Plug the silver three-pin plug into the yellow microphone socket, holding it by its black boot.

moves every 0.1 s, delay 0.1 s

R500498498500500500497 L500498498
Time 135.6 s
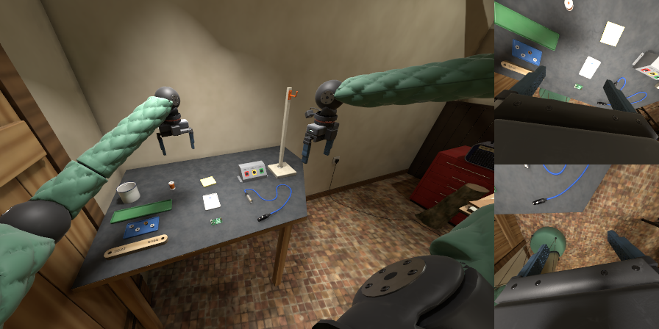C531 R564577390500600500585500552110e660497310 L424584420500600500585500552110e378579313

R497499501501497500500
R493502504501492501493
R486507509502485502500
R479511515503476502493
R474513519503471503500
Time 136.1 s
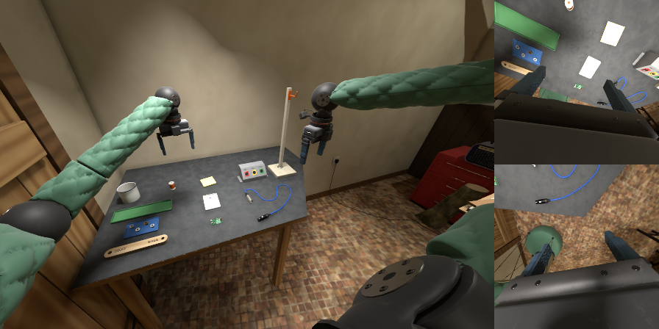C531 R558579394498600502572500570093e660505318 L424584420500600500585500552110e379579313

R471515520503468504492e495546544
R473514519503470504500e494543539
R476512515503474504500e492535533
R478511513502475504493e487514527
R478510513502475505500e478484522
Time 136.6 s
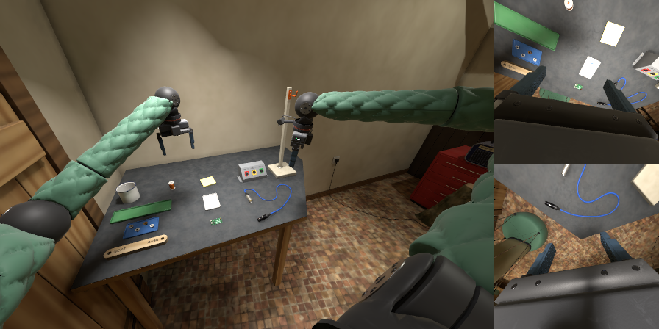C531 R544588404489599503526500596078e656522334 L424584419500600500585500553110e378579312

R476511514501474505500e470463521
R475512515501472505492e463457523
R474514516500471505500e459462527
R474514517500470505493e459476531
R474515517499470505500e462491535
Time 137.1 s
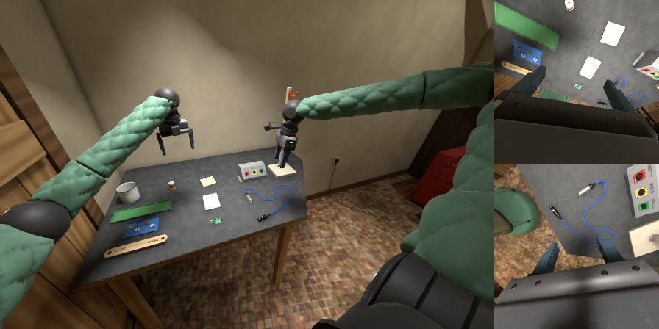C531 R531595413481598495475501597063e641504345 L424584420500600500585500553110e379579312

R474515516499471505492e464501536
R474515515498470505500e461502537
R474515515498469505493e458506538
R473516515497468504500e456510539
R474517515496468504493e452513540
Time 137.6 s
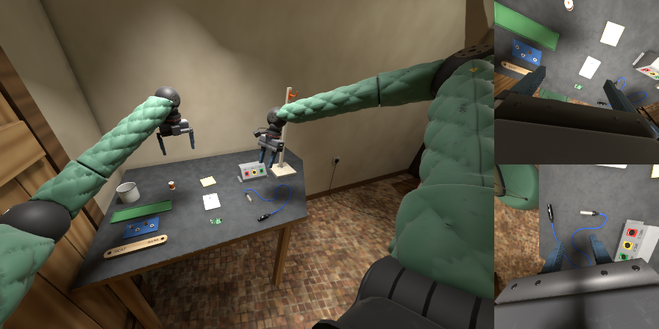C531 R518605422481596479426501568049e623505361 L425584419500600500585500552110e379579312

R474518515496468503500
R475519515496468503500
R475520515496467503500
R477521514496467502500
R478522513495467501500 L500498498
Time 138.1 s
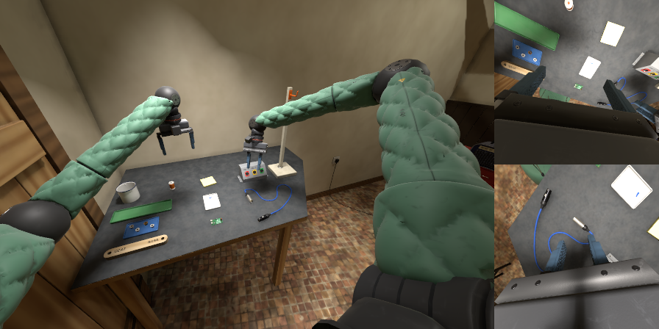C531 R505616431495593462401500513042e598512378 L425584419500600500585500552110e379579312

R480523512495469500500
R484524508496471500500
R490522503497475499500
R496516499498482499500e467514512
R499509497499490500500
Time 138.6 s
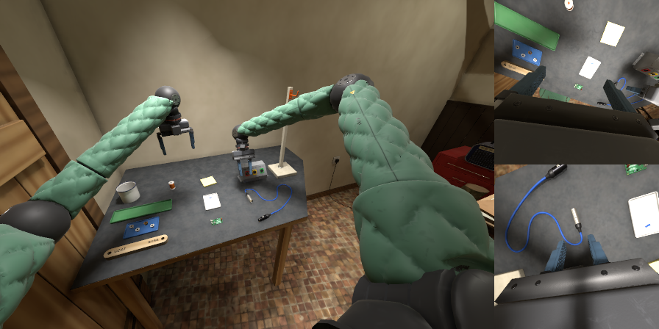C531 R498629435516589457406500466042e578520386 L425584419500600500585500552110e380579311

R501503498500496500500
hold
hold
hold
R499498498
R500500497
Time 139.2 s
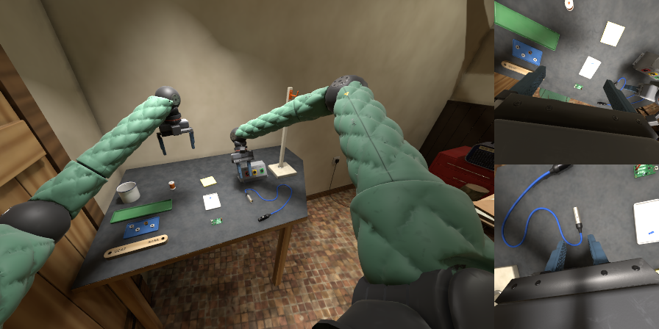C531 R498630435517589458407500462042e577520387 L425584419500600500585500552110e379579312

R500505496
R501513493
R501522489e487513506
R502528486e483510506
R502528486e480508506
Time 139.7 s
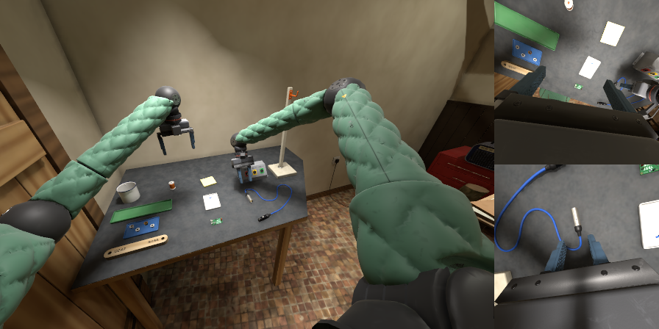C531 R498640431517589458407500462042e575522388 L425584419500600500585500552110e379579312

R503526487501501500500e479507506
R503523488e480506505
R502516491e481506505
R502513493e483506504
R502509494e485507504
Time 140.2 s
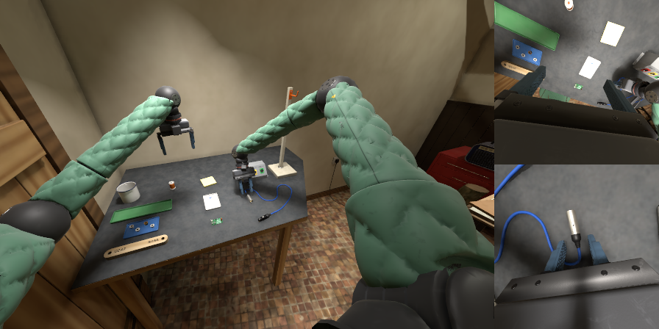C531 R500652426517589458407500463042e569521388 L425584419500600500585500552110e379579312

R501505495500501500500e488509504
R500502497e490509504
R500500498500500500500
hold
hold
R501498498500500500460
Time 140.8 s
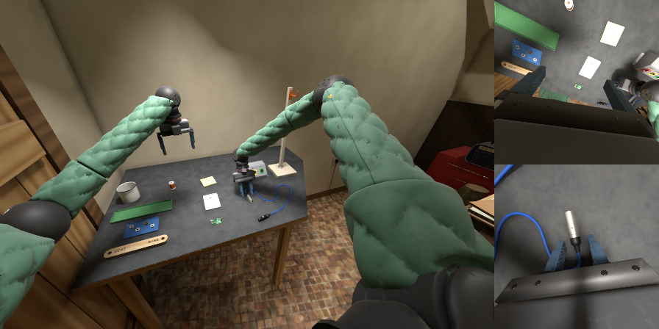C531 R500654425517589458407500463042e568520389 L425584419500600500585500552110e379579312

R501498498500500500460
R500498499500500500460
R499498499500500500473
hold
hold
hold
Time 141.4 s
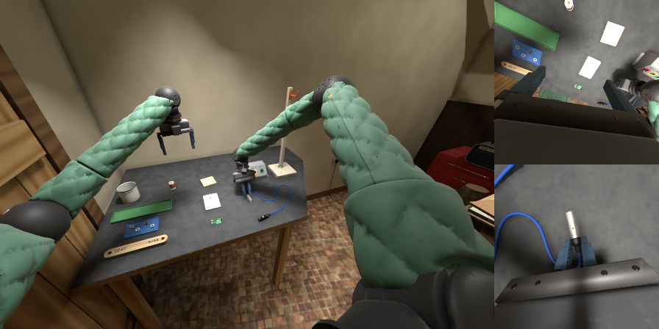C531 R500654425517589458407500463018e568520389 L425584419500600500585500552110e379579312

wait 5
R500497497
R500496497
hold
hold
hold
R500496499
R500493499e500512503
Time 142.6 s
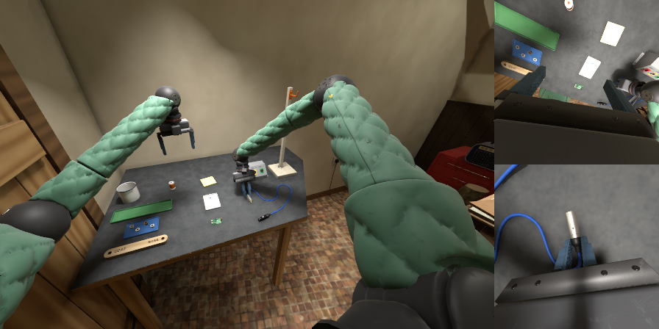C531 R500653424516589458407500463018e569520388 L425584419500600500585500552110e379579312

R500489499501503500500e507512502
R500486499502507501500e510509501
R499483500503514501500e512503499
R499483501505522502500e515499497
R498483502506528502500
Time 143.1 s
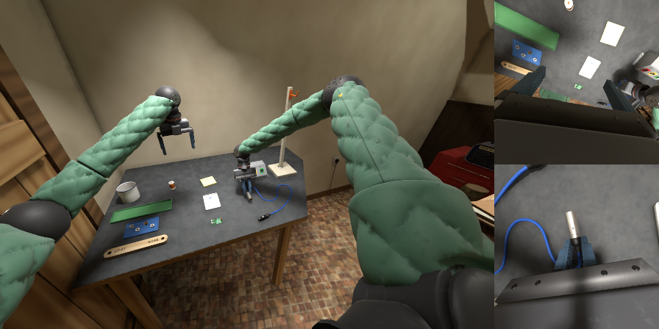C531 R500647425509591459402500478018e579518386 L425584419500600500585500552110e379579312

R499484503507531501500
R501484504507532500500
R501484506507532500500e508487493
R503485506507531499500
R503485507507532497500
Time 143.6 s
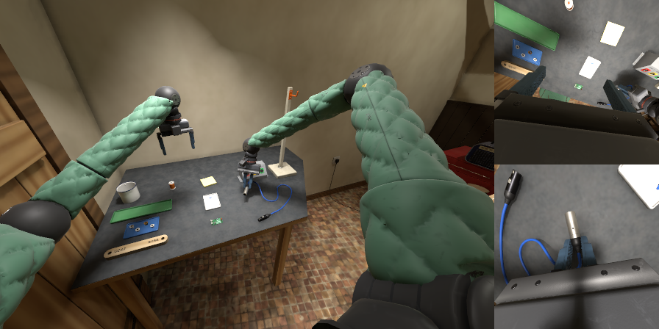C531 R500640428487595472406498535018e589509380 L425584419500600500585500552110e379579312

R505485508507532496500e499486494
R506486509506532496500e497489496
R508487510506532495500e498492497
R508487510505532495500e495492498
R508489510505532494500e493495500
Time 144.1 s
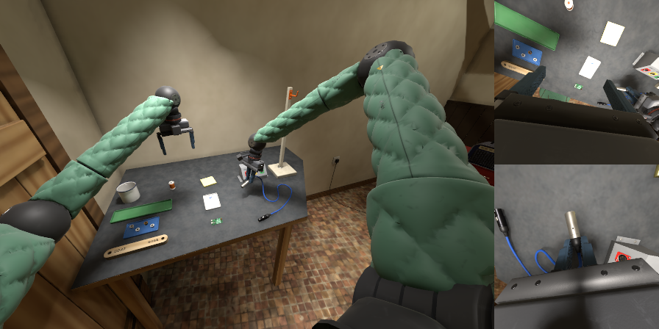C531 R503634433484598492441497581018e591498374 L425584419500600500585500552110e379579312

R509490510504531493500e491498502
R510491511503532493500e494504504
R510491511502533493500e493506506
R511493511502532493500e491508508
R511494511501532493500e490511509
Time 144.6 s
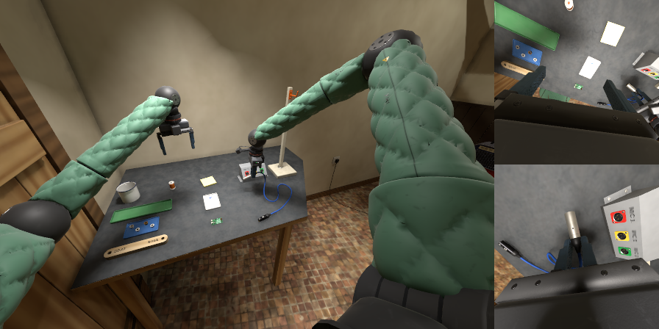C531 R508630440495600504496495600018e590496373 L425584419500600500585500552110e379579312

R511496510500532493500e487513511
R509496510499532493500e486515512
R508497511498532493500e484517514
R509500511497532493500
R507500510497531494500
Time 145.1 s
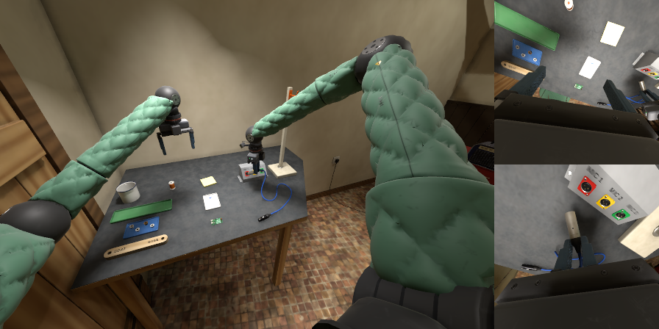C531 R514629446510599501552494585018e585499377 L425584419500600500585500552110e379579312

R504501509496532494500e481523516
R503502508496530495500e485528517
R503504508496526496500
R500503506497520497500
R498502504497514498500
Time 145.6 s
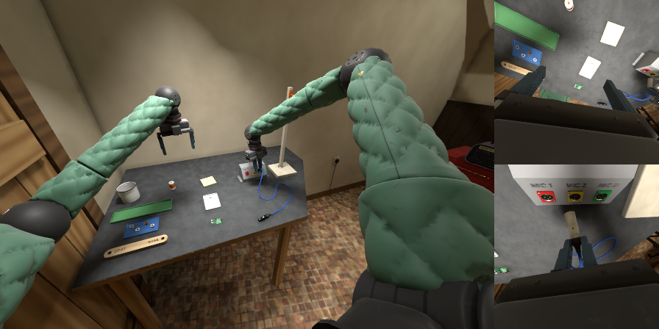C531 R516631452516598486588492547018e579506381 L425584419500600500585500552110e379579312

R499501501499507499500
R499499501500503500500
hold
R500498499
hold
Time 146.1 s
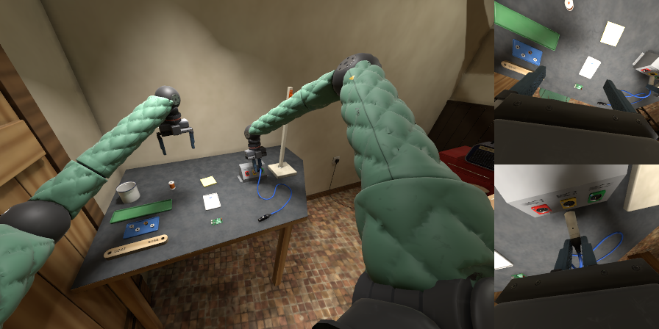C531 R515632453516597482592492539018e577507382 L425584419500600500585500552110e379579312

hold
R500501502
R499503504
R499503504
R499501503
R499501502
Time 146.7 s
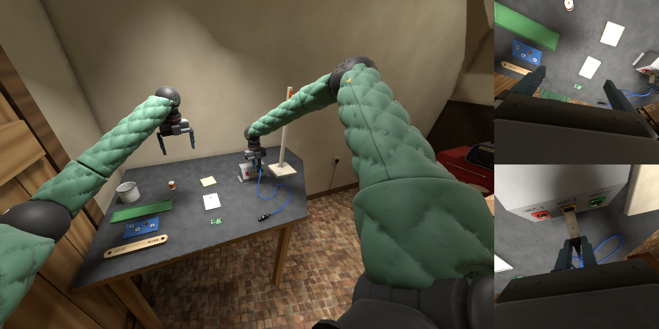C531 R515634455516597482592492539018e576509383 L425584419500600500585500552110e379579312

R498501502
R498500502
R499500502
hold
hold
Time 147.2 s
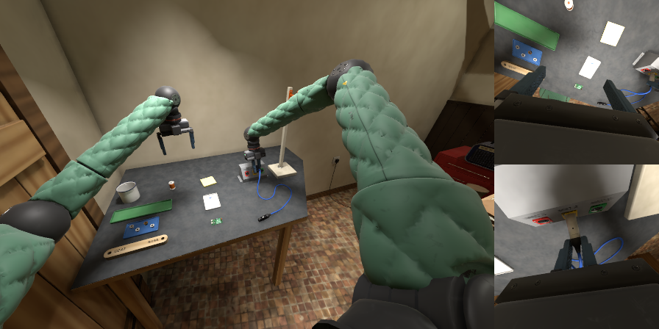C531 R515636457516597482592492539018e575510384 L425584419500600500585500552110e379579312

hold
R499499501
R498501503
R497503505501500499500
R497504506
R498503505
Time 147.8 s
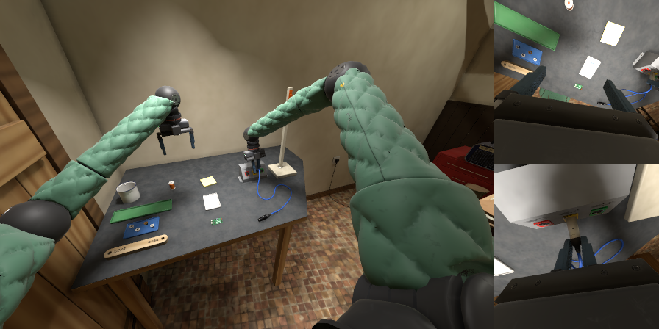C531 R514637458516597482592492539018e573512385 L425584419500600500585500552110e379579312

R499503505
R499503504
hold
R500499500
R501497497
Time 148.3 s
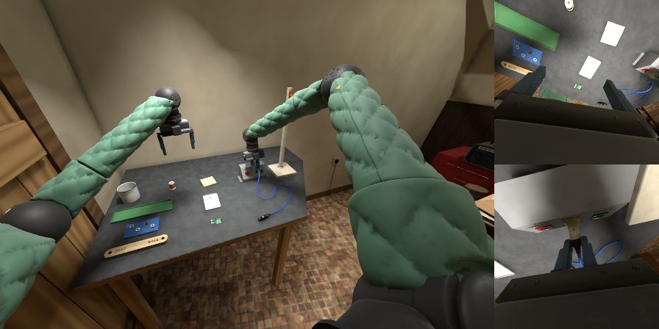C531 R513638460517597482592492539018e572513386 L425584420500600500585500553110e379579312

R501496497
hold
hold
hold
R500496497500500500526
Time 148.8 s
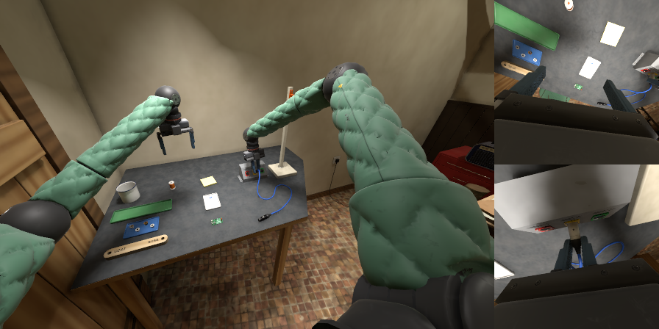C531 R514638459516597483592492539018e573512385 L425584419500600500585500552110e379579311

L500498498
hold
hold
R500498499
R500499499
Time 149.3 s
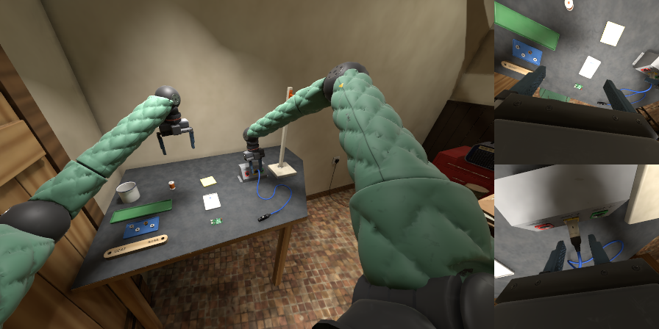C531 R514637459516597483592492539044e573512385 L425584419500600500585500552110e379579312

R500497499 L500499499
R499490499
R498480500
R499465498
R500452496
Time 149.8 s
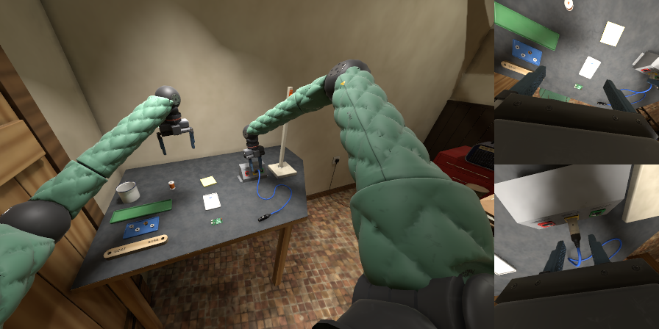C531 R513630459516597482592492539044e574508383 L425584419500600500585500552110e379579311

R502449492e511492494
R504456489e514498496
R506469490
R504480494
R501491496
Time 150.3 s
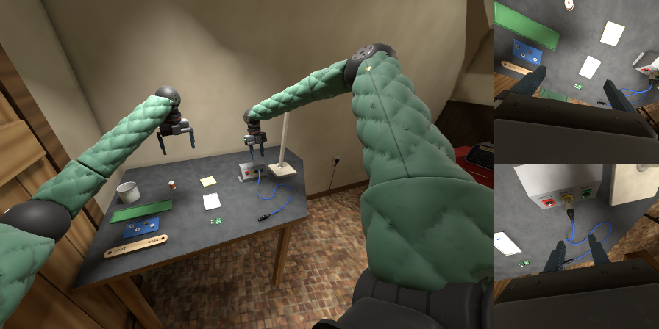C531 R515611455516597483592492539044e583501378 L425584419500600500585500552110e379579312

hold
hold
hold
hold
hold
R500498498
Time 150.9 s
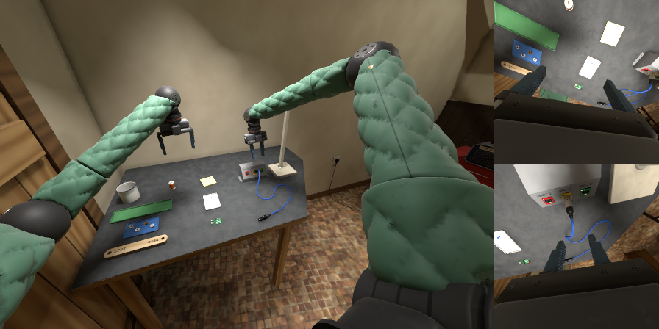C531 R515610455516597482592492539044e584501378 L425584419500600500585500552110e379579312

hold
hold
hold
hold
hold
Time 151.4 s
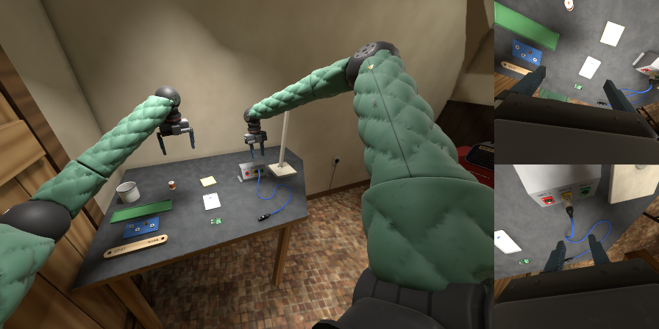C531 R515610455516597482592492539044e584501378 L425584419500600500585500552110e379579312

hold
hold
hold
hold
hold
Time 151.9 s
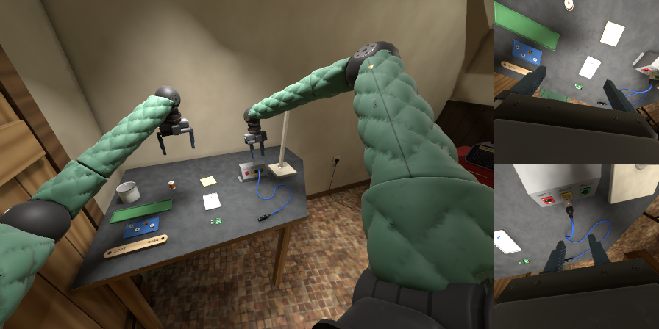C531 R515610455516597482592492539044e584501378 L425584419500600500585500552110e379579312

done
